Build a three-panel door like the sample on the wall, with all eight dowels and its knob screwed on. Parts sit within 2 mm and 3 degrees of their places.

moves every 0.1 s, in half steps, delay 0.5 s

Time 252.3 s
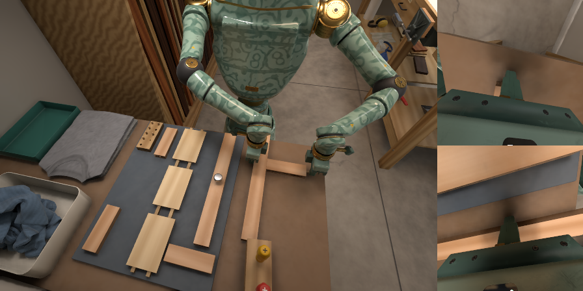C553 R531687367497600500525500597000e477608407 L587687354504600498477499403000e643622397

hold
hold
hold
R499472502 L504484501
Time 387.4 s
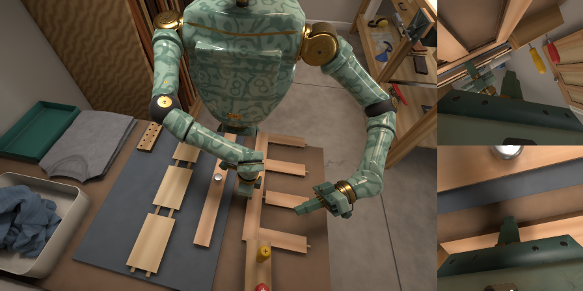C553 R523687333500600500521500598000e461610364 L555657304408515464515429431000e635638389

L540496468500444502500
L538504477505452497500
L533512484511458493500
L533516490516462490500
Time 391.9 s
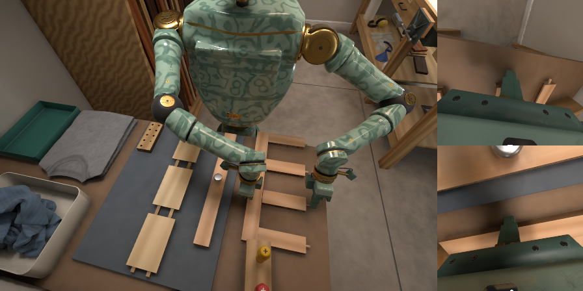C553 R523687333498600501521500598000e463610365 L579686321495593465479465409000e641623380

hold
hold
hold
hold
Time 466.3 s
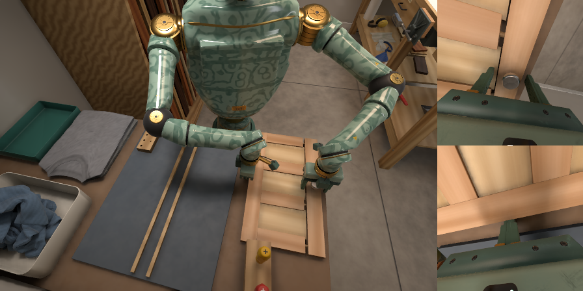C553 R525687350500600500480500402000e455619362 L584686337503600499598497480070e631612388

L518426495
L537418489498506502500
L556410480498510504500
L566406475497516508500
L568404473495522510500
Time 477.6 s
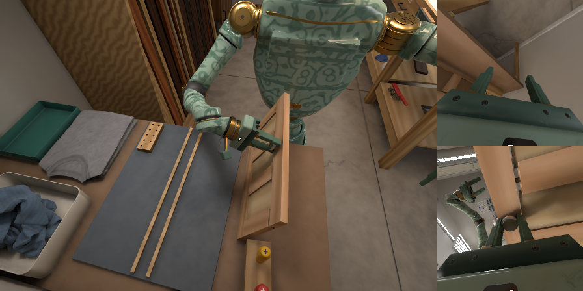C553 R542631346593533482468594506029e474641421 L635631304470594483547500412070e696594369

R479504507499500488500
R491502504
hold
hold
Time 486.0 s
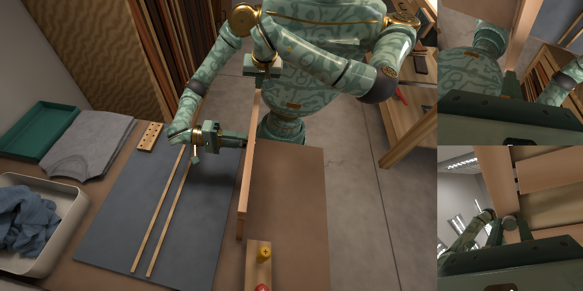C553 R521631350598496480504600498030e475647432 L533616399501595531400499506000e599584359

L472478365496422517500
L471484361499422521500
L471490361500424525500
L471494361502424526500
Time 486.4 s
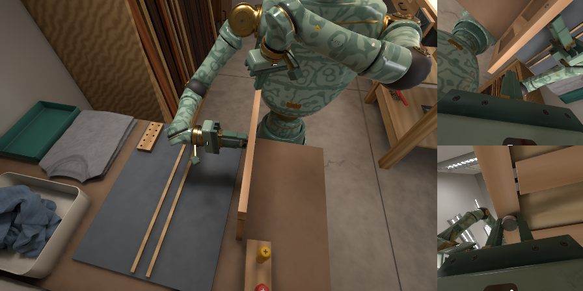C553 R521631350598496480504600498030e475647432 L528604376480596518412491453000e607573356

L473502360503424530500
L473510360506424533500
L473520360508426539500
L472532365509428543500
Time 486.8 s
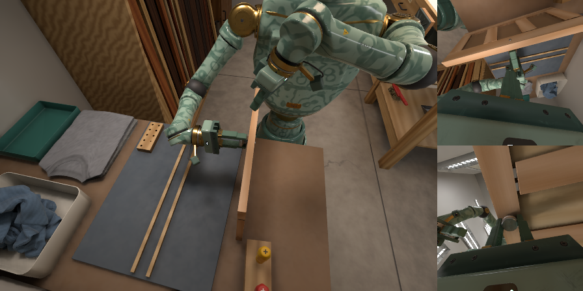C553 R521631350598496480504600498030e475647432 L522600348461592500453481414000e612573354

L475552376510432547500
L480568394510438547500
L486572429507458535500
L491564465503478520500
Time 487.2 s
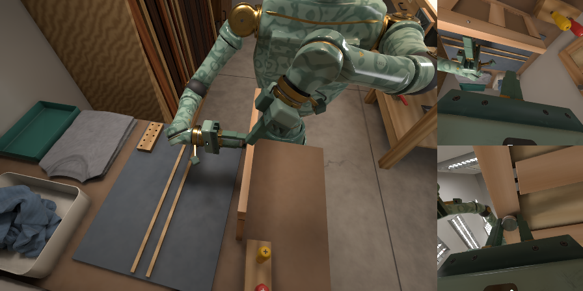C553 R521631350598496480504600498030e475647432 L517601319447582479510482402000e611577353

L495540487500492508500
R504522499
hold
hold
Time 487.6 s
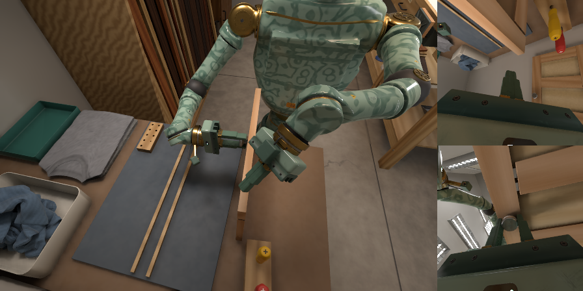C553 R521631350598495481504600498030e475647432 L513613298438567460552498415000e611588352

R502522500
hold
hold
hold
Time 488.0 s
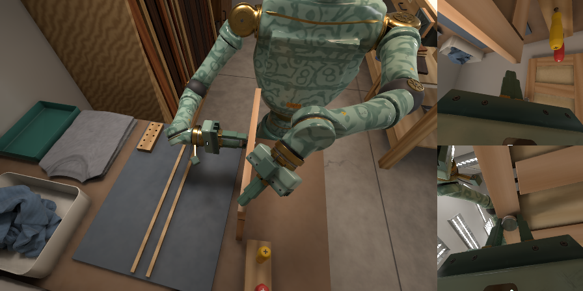C553 R521631350598496481504600498030e475647432 L513618296437565458556500417000e611592352

L500502498
L500504498
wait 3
L500510498e504498499
L501518498500500502500
L501522498
L502520500500502500500
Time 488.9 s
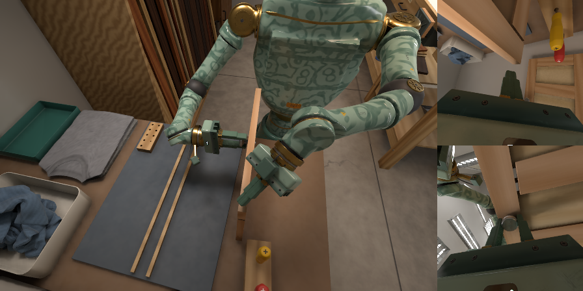C553 R521631350598496481504600498030e475647432 L513618296437565458555500417000e611592352

hold
hold
L500502498
hold
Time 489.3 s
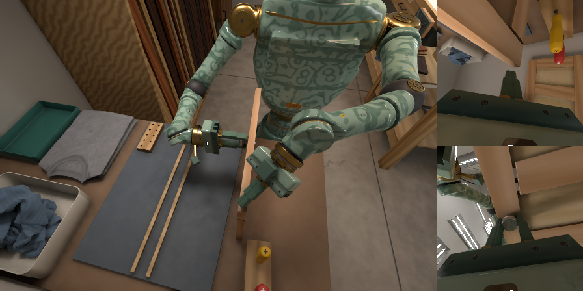C553 R521631350598496481504600498030e475647432 L513621296436564458556501417000e612593351

hold
L500506498
L500510498
L499512496
L499512496
L500516498
L500520498
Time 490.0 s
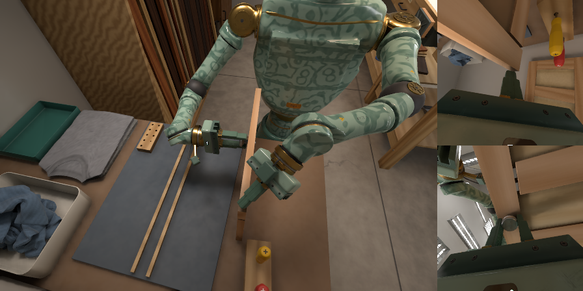C553 R521631350598496481504600498030e475647432 L513622296436564458555500416000e613594351

R502522500 L500524498
L499526496
R502522500 L501530496
L500534494
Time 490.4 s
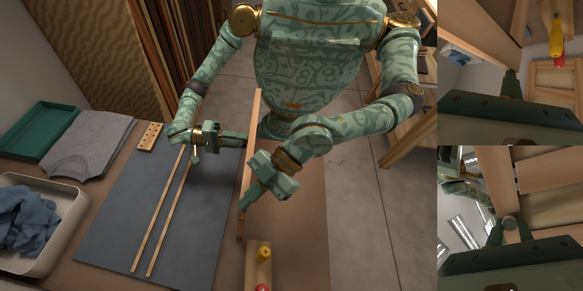C553 R521631350598496480504600498030e475647432 L513623296435564458555500416000e613595351

R502524500 L500536494
L499540496
L499544496
L500546494
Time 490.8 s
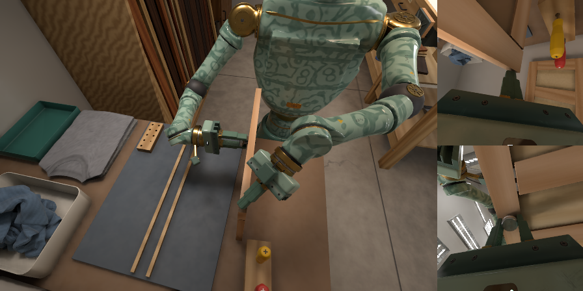C553 R521632350598496480504600498030e475647432 L513624297435563458555500416000e614596351

L500550494
L500554494
R500522502 L497504495502500500500
R500522502
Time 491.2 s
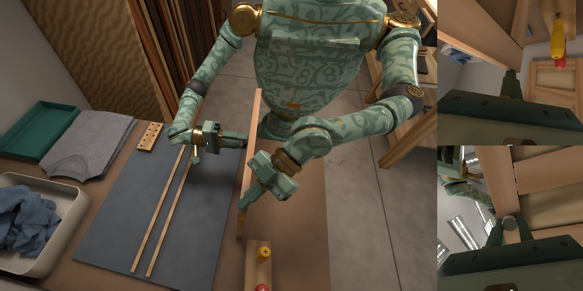C553 R521632350598496480504600498030e475647431 L513625297434562457555500416000e614596351

L495504495501500498500
hold
hold
hold
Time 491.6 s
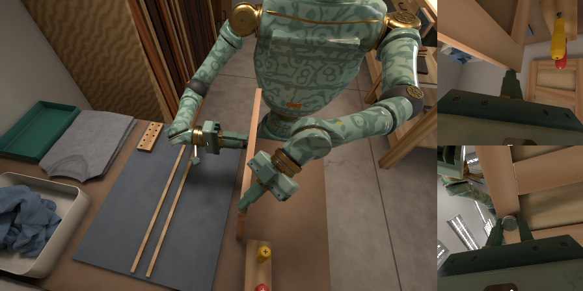C553 R521632350598496480503600498030e475647431 L513625297433560457555500416000e615597351

R502524501
L500500500
L500480502499502496500
L502458508498508492500
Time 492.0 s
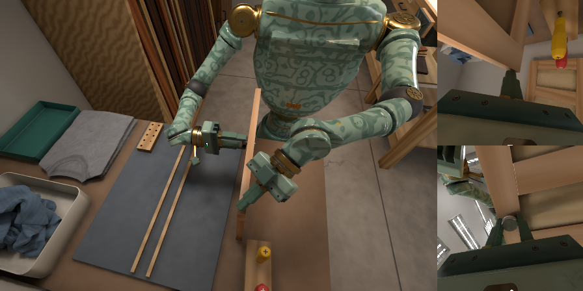C553 R521632350598496480504600498030e475647432 L513625296433561457555500416000e614597351

L507450537495524479500
L514456571493538465500
L519470600492548461500
L522482620492556461500e519462495
L524490628493558463500e518466498
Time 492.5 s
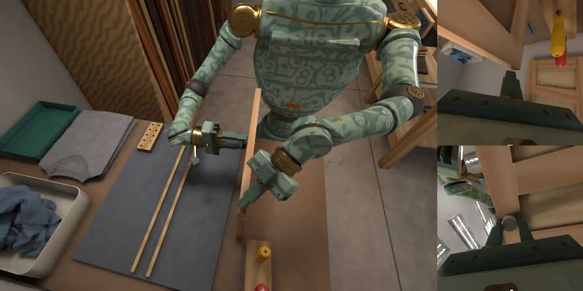C553 R521632350598495480504600498030e475647432 L513622297434562457554499416000e614596351

L524494630494560467500e512472499
L526498630495564470500e508478500
L527500631495566472500
L527500633496570474500
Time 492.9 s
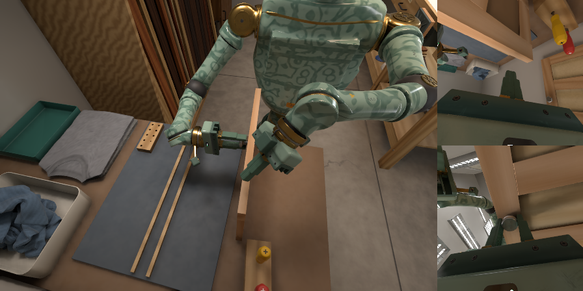C553 R521632350598495480504600498030e475647432 L517614316441576474520483404000e617586350

L527502631496574474500
L529502631496578476500
L529502631499580478500
L530504631501584479500
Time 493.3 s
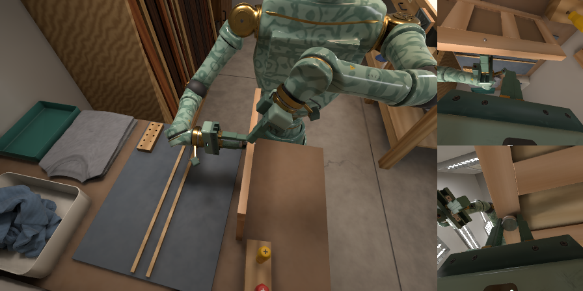C553 R521632350598495480504600498030e475647432 L522612344451587494473478406000e619581350

L531508626503588479500
L531514618507592480500
L528522604510590483500
L521532575511576487500
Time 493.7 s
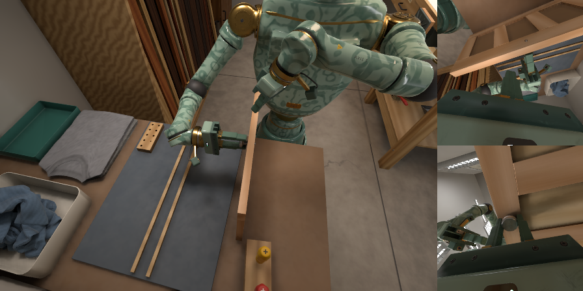C553 R521632350598495480504600498030e475647432 L528612371468594513425483436000e615578352

L515536546512558489500
L509524518507532494500
hold
hold
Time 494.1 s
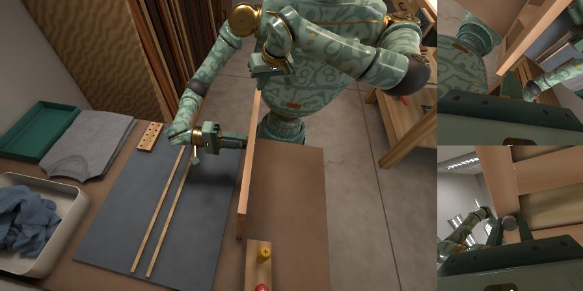C553 R521632350598495480504600498030e475647432 L534615396494596529400496494000e604579356

hold
hold
hold
hold
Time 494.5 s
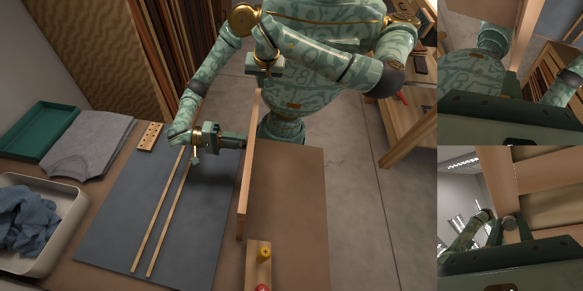C553 R521632350598495480504600498030e475647432 L537619402507594533402500521000e599583359

L496510501
L490520502502498500500
L488522503
L490520502500498500500
L494512501
L498506499500498500500
hold
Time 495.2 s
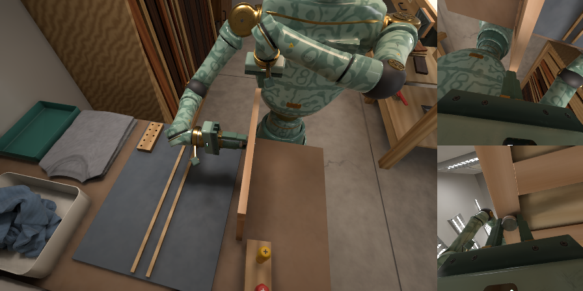C553 R521632350598495480504600498030e475647432 L536621402507594534402500521000e598585359

hold
hold
hold
L500498498
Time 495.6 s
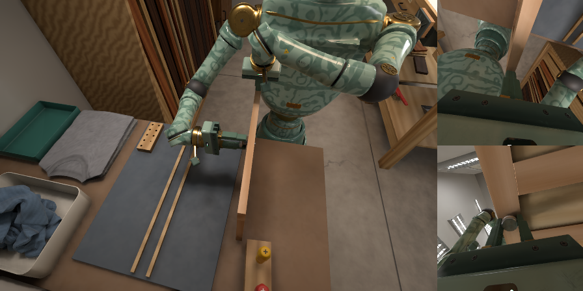C553 R521632350598495480504600498030e475647432 L535624403507594534402500519000e597587359

hold
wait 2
L500502498
L500506498
L500510500
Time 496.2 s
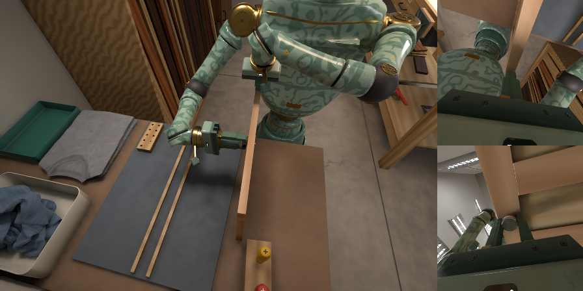C553 R521632350598495480504600498030e475647432 L535624403507594534402500519000e597586359

L500512500
L500512498
L500510498
L500516498
L500520498
L500524498
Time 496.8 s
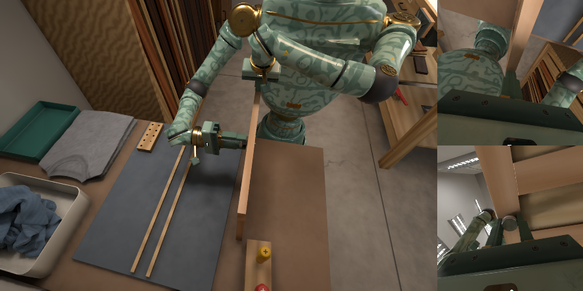C553 R521632350598495480504600498030e475647432 L535625403507594534402500519000e597587359

L500528498e498526500
L500532498
L499538496
L497500497500500500500
L497502497
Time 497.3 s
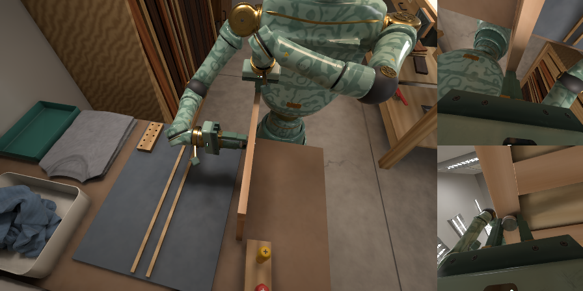C553 R521632350598496480504600498030e475647432 L535625403506594534402500519000e598588359

hold
hold
hold
hold
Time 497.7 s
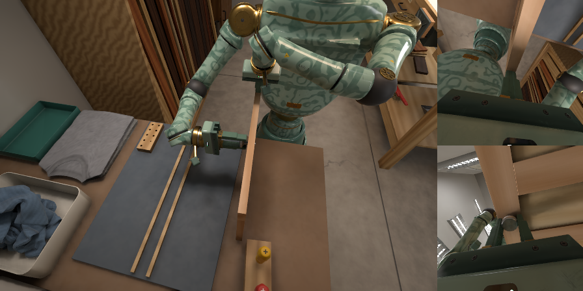C553 R521632350598496480504600498030e475647432 L535626403506594535402499519000e598589359

L504484493
L515470484501498504500
L537476460500490510500
L559490438500482516500
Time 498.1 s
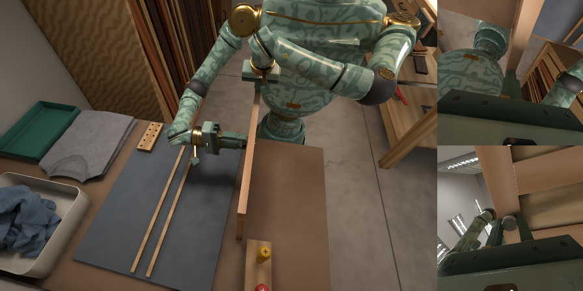C553 R521632350598496480504600498030e475647432 L535626403506594535402499519000e598589359

L569490421503470528500
L566482418508460539500
L557472422515450546500e653576476
L545464431522444546500e640582498
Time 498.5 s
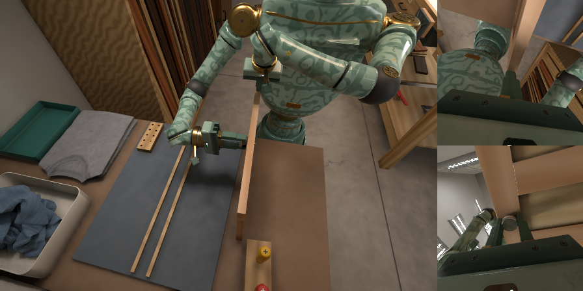C553 R521632350598495480504600498030e475647432 L537622401504594535402497517000e603587356

L534456438531438544500e626580516
L529454443541436541500
L530458445551432533500
L534466444559428522500
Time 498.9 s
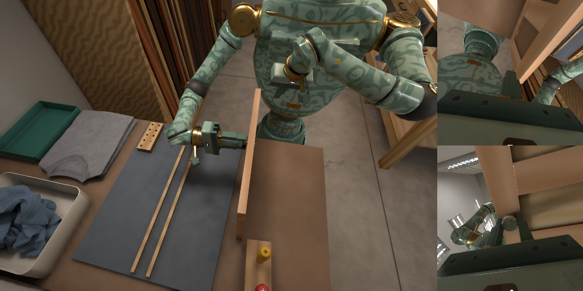C553 R521632350598495480504600498030e475647432 L550619385473590535404474493000e633599347

L541480442562428507500
L551498440564428492500
L561518437558428477500
L570536435550426463500
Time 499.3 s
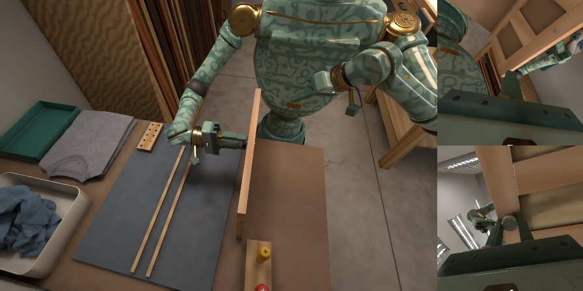C553 R521632350598495480504600498030e475647432 L558610373433567532430456444000e658614352

L582550430542426452500
L589556428533426449500e542444512
L597562424522426447500
L602564421513426445500
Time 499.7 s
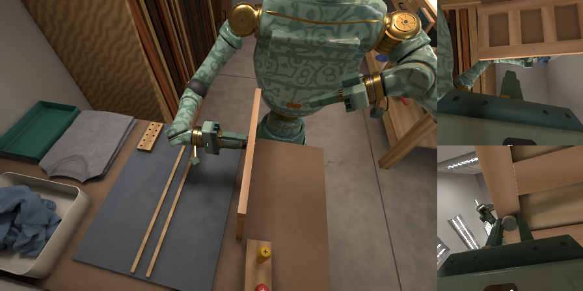C553 R521632350598496480504600498030e475647432 L568607361418555518472489404000e676612359

L604556421504434450500
L602548421500442457500
L583534434497462472500
L558520451498482484500
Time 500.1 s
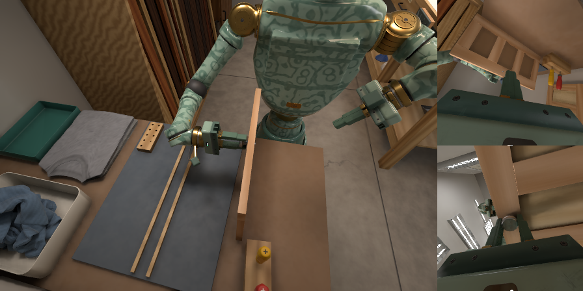C553 R521632350598496480504600498030e475647432 L585618347437578496527517405000e686601362

L530508472
hold
hold
hold
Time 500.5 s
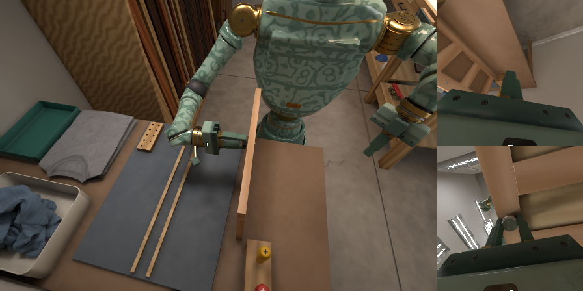C553 R521632350598496480504600498030e475647432 L607629331472593477570504428000e690595364

hold
R512522499504500509500
R522522497506500515500
R534522496505500521500
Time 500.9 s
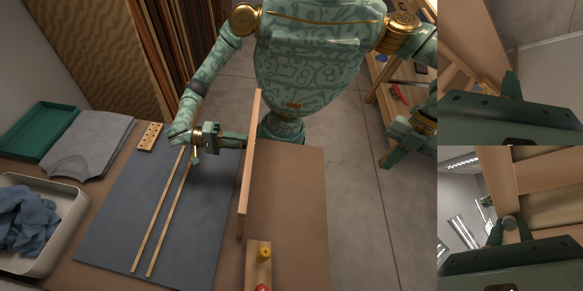C553 R521632350598496480504600498030e475647432 L612630326477594476573500431000e691595365

R546524493507498527500
R557528490508498533500
R565532488509498537500
R567538487510500541500
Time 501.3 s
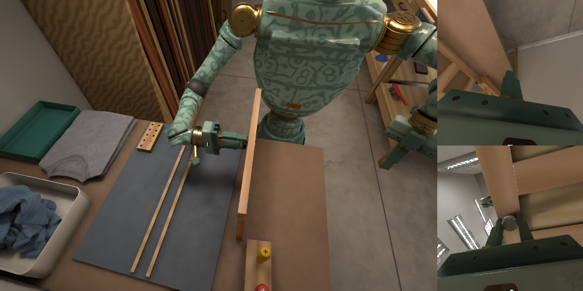C553 R522632350598498480502600498030e475647431 L612630326477594476573500431000e691595365

R563542488510500541500
R559548487510500539500
R555552488512498538500
R551556489512498540500
